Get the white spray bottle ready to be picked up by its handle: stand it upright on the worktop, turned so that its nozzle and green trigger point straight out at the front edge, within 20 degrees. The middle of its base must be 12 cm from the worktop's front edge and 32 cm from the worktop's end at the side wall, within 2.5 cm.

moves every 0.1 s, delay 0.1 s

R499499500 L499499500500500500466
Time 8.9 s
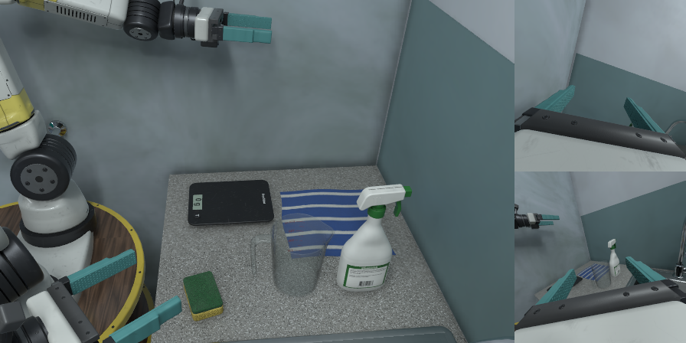C537 R465627354574507567568494427110e386556359 L507583485600507497498489401110e356558466

L502502495500500502500
L507507486500500505500
L513511476501499508500
L518514468501499511500
L520516463501499514500
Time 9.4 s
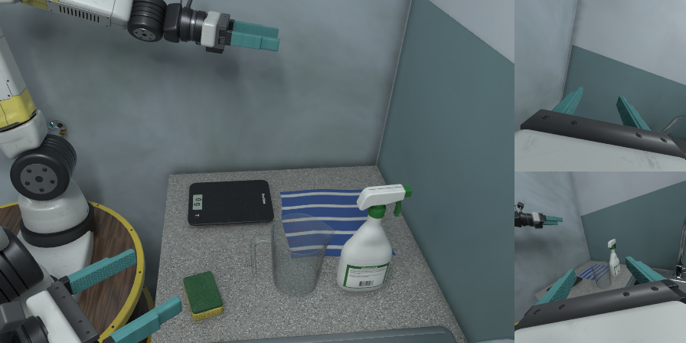C537 R465627354574507567568494427110e386556359 L513588476598519498500490401076e361557466

L521518460501499515500
L521518459501499515500
L521518458501499515500
L520518458501499515500
L520518458500499515500
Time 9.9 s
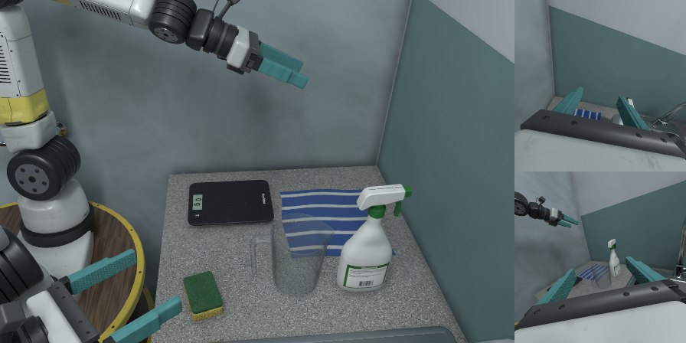C537 R465627354574507567568494427110e386556359 L525598453589546501505493400076e379555469

L520518458500499515500
L520519459501500514500
L519520460501500514500
L519521461501499515500
L520523463501499515500
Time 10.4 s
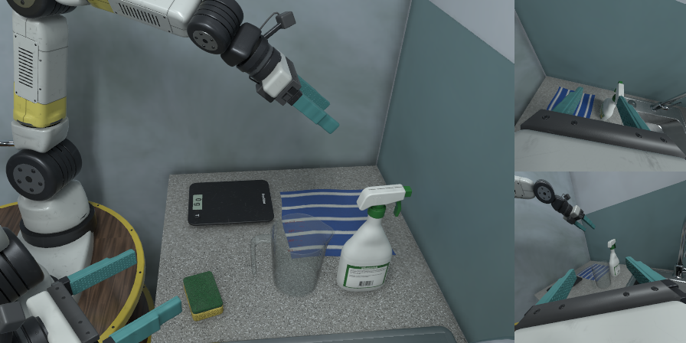C537 R465627354574507567568494427110e386556359 L537609430572569503508496400076e406558462

L521526465500499514500
L519526471500499513500
L517526477501500512500
L514523484500500509500
L510519491500500507500
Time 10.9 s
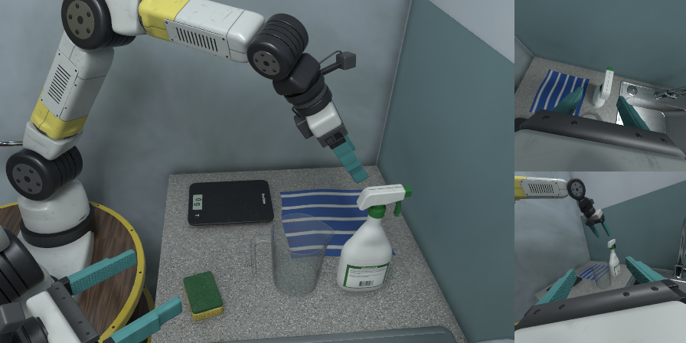C537 R465627354574507567568494427110e386556359 L547623415553585505510500400076e432569451

L505511496500500504500
L502504499
L499500501500500500500
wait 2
L499499501
hold
L498498502
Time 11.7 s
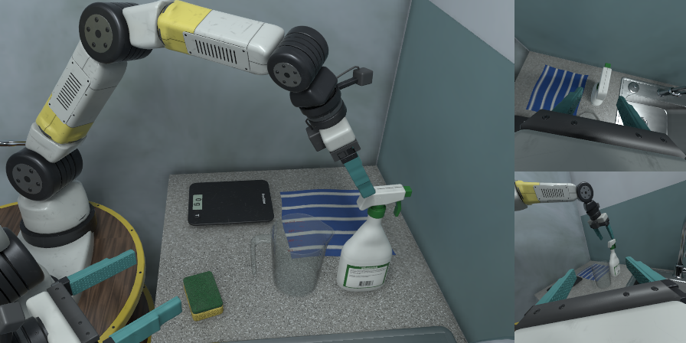C537 R465627354574507567568494427110e386556359 L549627413550587505510500400076e436572449

hold
hold
L499501501
L504509501
L509518501
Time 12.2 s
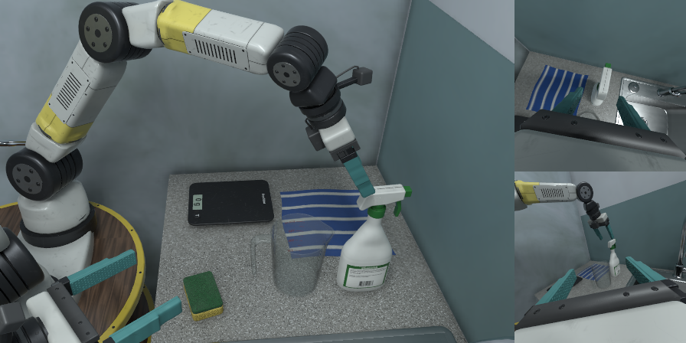C537 R465627354574507567568494427110e386556359 L550628414550587505510500400076e437573449

L514526501
L516531501
L516530502
L514526502
L511521502
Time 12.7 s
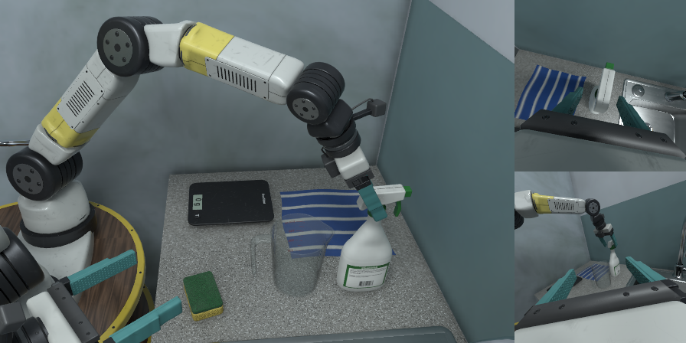C537 R465627354574507567568494427110e386556359 L559644414549587505510500400076e445579448

L509517501500500499460
L506513501500500500460
L504509501500500500460
L502505501
hold
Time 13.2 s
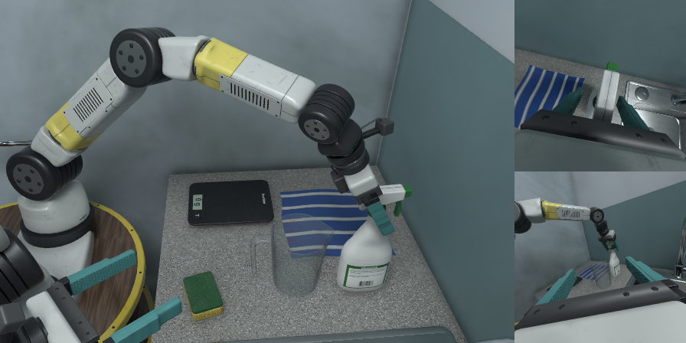C537 R465627354574507567568494427110e386556359 L563651414550587505510500401055e449583447

L498499501500500500460
L498499501500500500464
hold
hold
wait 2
L500491503499498500500
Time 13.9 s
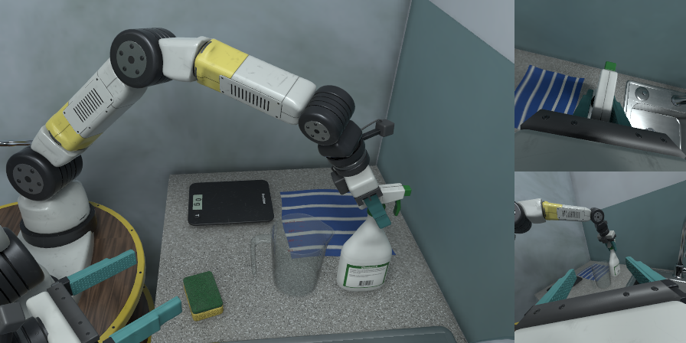C537 R465627354574507567568494427110e386556359 L562651414550587505510501401033e448583447

L502482506499495500500
L505474509500491499500
L505472510500487499500
L506477511500486499500
L505482510500488499500
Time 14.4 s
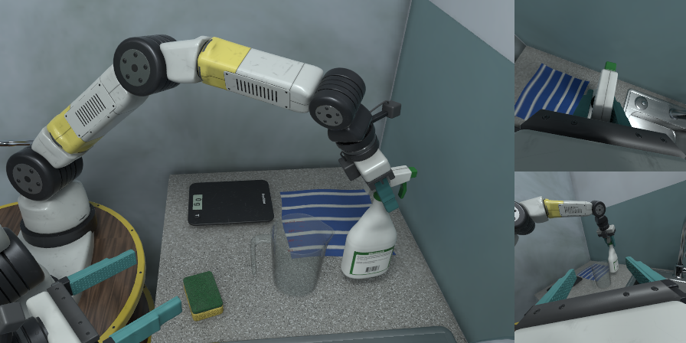C537 R465627354574507567568494427110e386556359 L565641418547587514528500404033e451586442

L502490506500493499500
hold
hold
hold
L503496510500494500500
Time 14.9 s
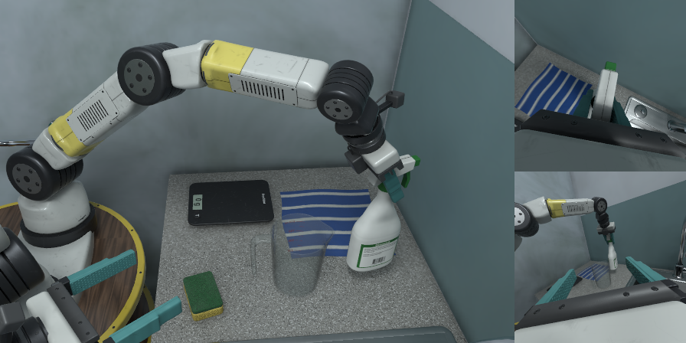C537 R465627354574507567568494427110e386556359 L566639420547587517534500406033e452588440

L507496520500487500500
R499500501 L505496526500483500500
L500495528500482499500
L493493528500481499500
L486494527500481500500
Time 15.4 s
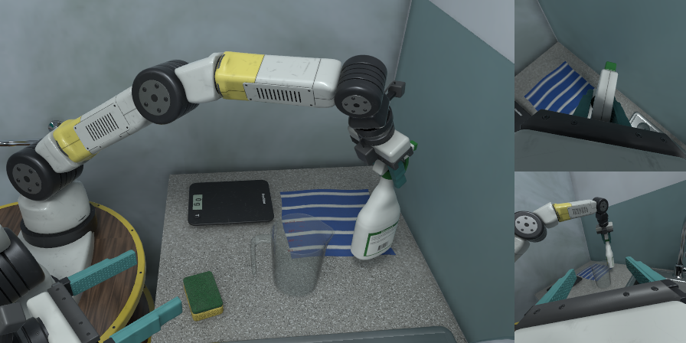C537 R465627354574507567568494427110e386556359 L568638433539587530561500421033e458596438

L481494524500482500500
L477494523500482499500
L474494520500481500500
L473495518500481501500
L474496517500481500500
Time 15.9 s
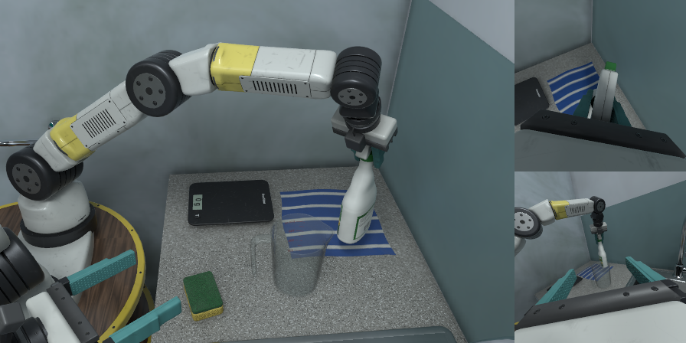C537 R465627354574507567568494427110e386556359 L557636444526587542585500447033e455591439

L473495517500481500500
L471495515500482500500
L471495514500482500500
L471494513500481500500
L471495512500481500500
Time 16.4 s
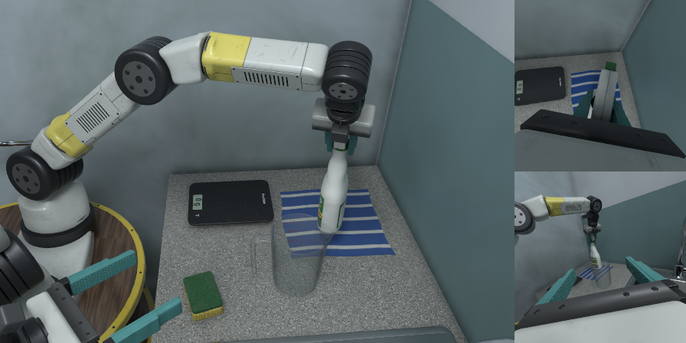C537 R465627354574507567568494427110e386556359 L542635452510587549598500480033e450586441

L470495510500481500500
L469495508500481500500
L469495507500482500500
L469496505500482500500
L469495503500481500500
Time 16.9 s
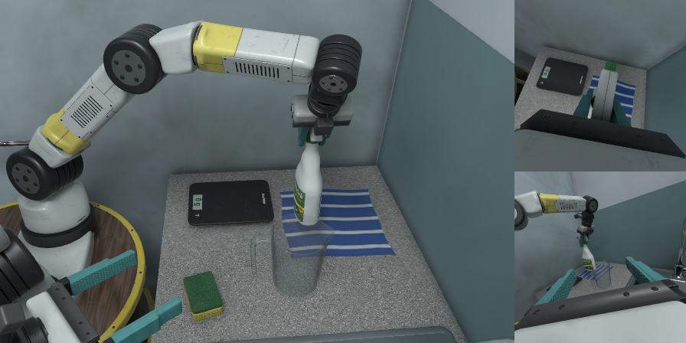C537 R465627354574507567568494427110e386556359 L526634456492586550599500516033e445580442

L469496500500481500500
L469496498500481500500
L469496496499481500500
L470497494499482500500
L470497493500482500500
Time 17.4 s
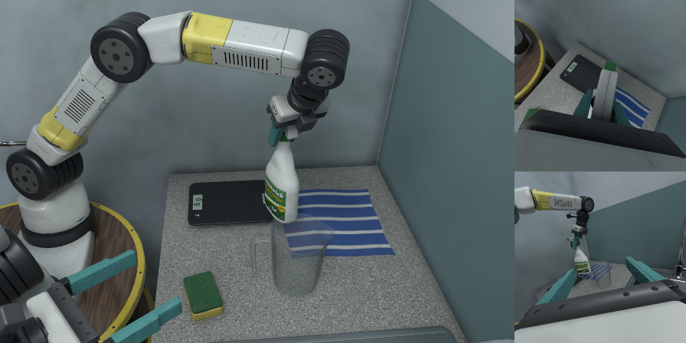C537 R465627354574507567568494427110e386556359 L510633455476587543587500550033e440576444

L470498492500481501500
L471499490500481500500
L472500488500481500500
L473500487500482500500
L474501486500482500500
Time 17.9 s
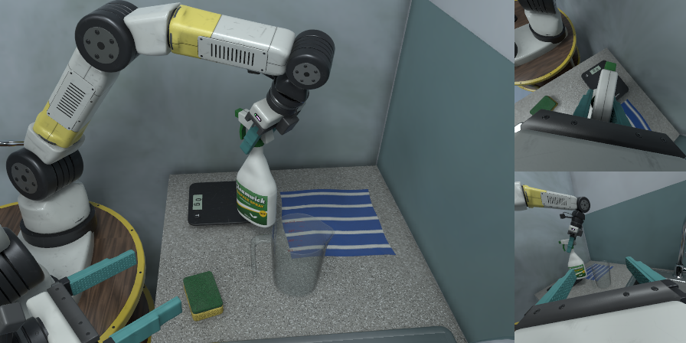C537 R465627354574507567568494427110e386556359 L495634449461587532564500577033e434571445

L474501485500481500500
L474503484500481500500e489493498
L475504485500481500500
L476505484500482500500
L477505484499482500500
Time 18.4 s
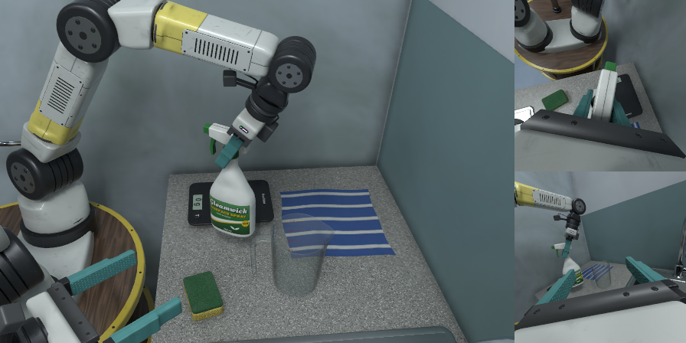C537 R465627354574507567568494427110e386556359 L481638440453587517532500595033e427567445

L478508484499482500500
L481511486500482500500
L485513489501484500500
L489514492500488500500
L493515496500493500500
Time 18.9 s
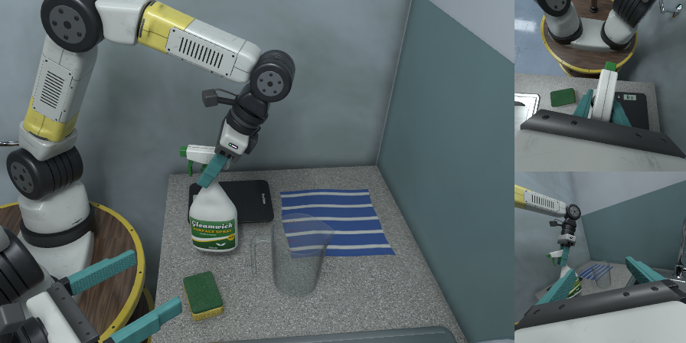C537 R465627354574507567568494427110e386556359 L472645433450587501502500600033e422564447

L496513499500496500500
L499509500
L499506501
L499502501
L499500501
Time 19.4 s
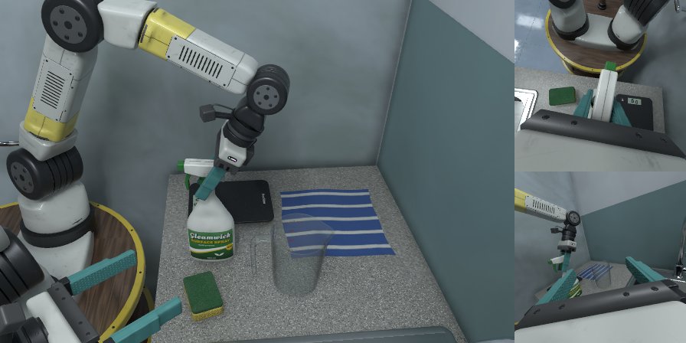C537 R465627354574507567568494427110e386556359 L471651432450587499499500600033e422564447

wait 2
L498501500500500500540
L498501500500500500540
L498500500500500500540
L498500501500500500540
L498500501500500500540
L499499501500500499531
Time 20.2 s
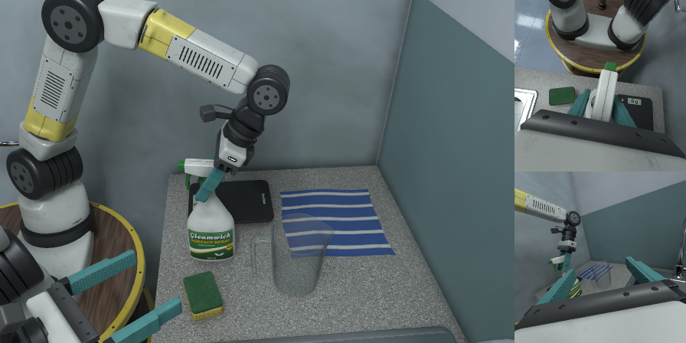C537 R465627354574507567568494427110e386556359 L471651432450586499499500600067e422564447

L501494500500500495500
L503487501500500490500
R498499501 L504475501500500486500
L505463501500500483500
L504454501500501482500
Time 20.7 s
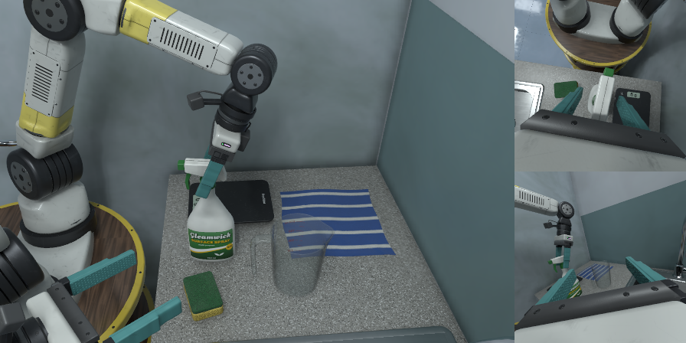C537 R465627354573507567568494427110e386556359 L473640432468595499499500600076e410559452

L502450501500500483500
L500452501500500486500
L499458501501500489500
L499476501
L499492500500500499500
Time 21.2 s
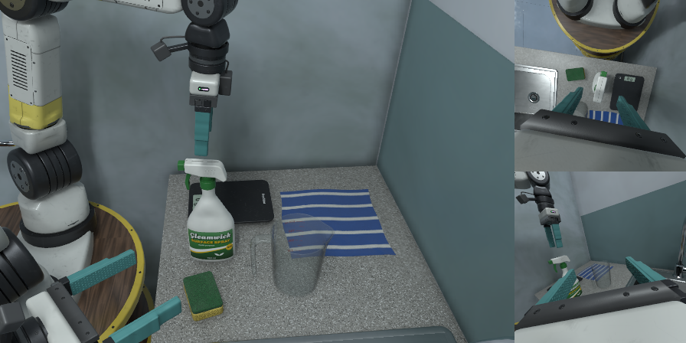C537 R465627354574507567568494427110e386556359 L474618432491600500499500600076e397556460

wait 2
L498500501
hold
L498500501
L498501501
hold
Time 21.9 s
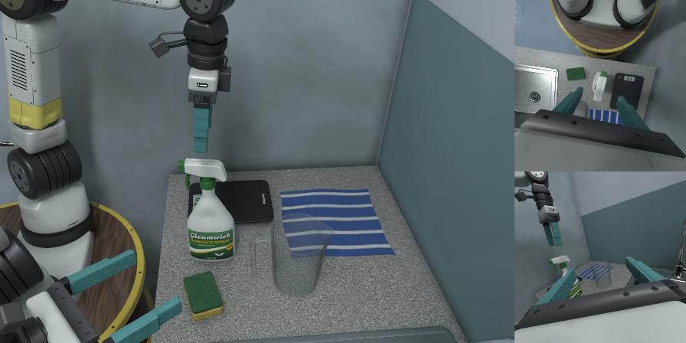C537 R465627354574507567568494427110e386556359 L474618432491600500499500600076e397556460

hold
hold
hold
hold
hold
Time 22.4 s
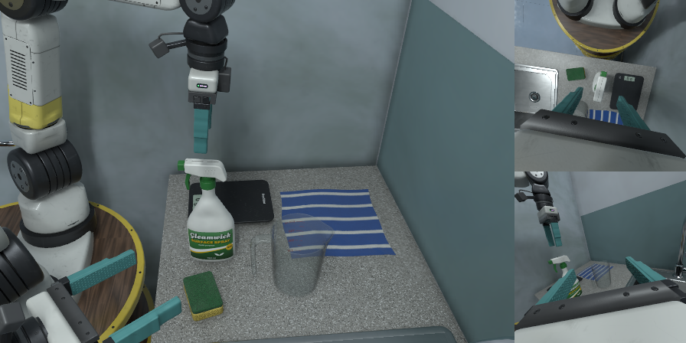C537 R465627354574507567568494427110e386556359 L474618432491600500499500600076e397556460

hold
hold
hold
hold
hold
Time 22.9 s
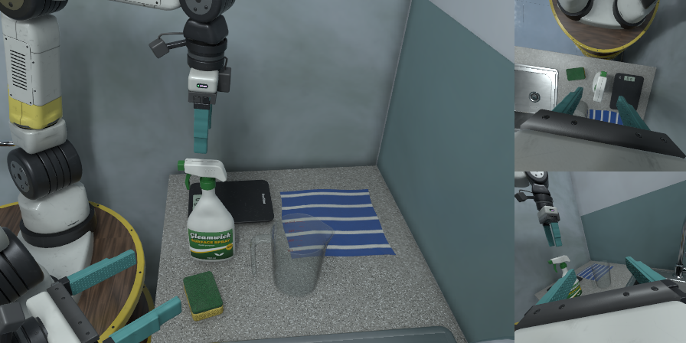C537 R465627354574507567568494427110e386556359 L474618432491600500499500600076e397556460

done
